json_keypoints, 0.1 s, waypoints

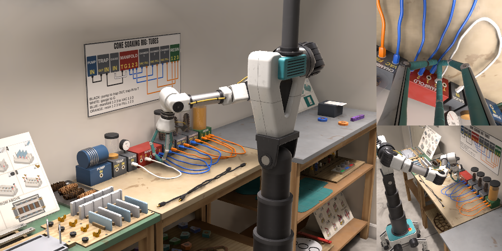R 639 -88 883, 19 1 -98, -5 100 0, 0, tips 0 -12 198, 2 1 200, -3 3 196. Base. Camera -891 1451 1634, 64 -72 -26, -75 -66 0
{"arm": {"points": [615.6, -88.5, 1000.7, 639.4, -97.7, 883.0, 638.3, -77.6, 883.0], "thumb": [0.0, -12.5, 198.5], "index": [2.5, 1.1, 199.7], "middle": [-3.2, 2.7, 196.2]}, "base": [0.0, 0.0, 0.000]}

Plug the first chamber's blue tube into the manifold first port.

{"arm": {"points": [618.8, -87.3, 999.3, 643.6, -116.7, 881.6, 640.4, -56.1, 881.5], "thumb": [0.0, 14.5, 186.5], "index": [-33.0, -18.9, 177.2], "middle": [24.4, -13.9, 180.6]}, "base": [0.0, -0.5, 0.000]}
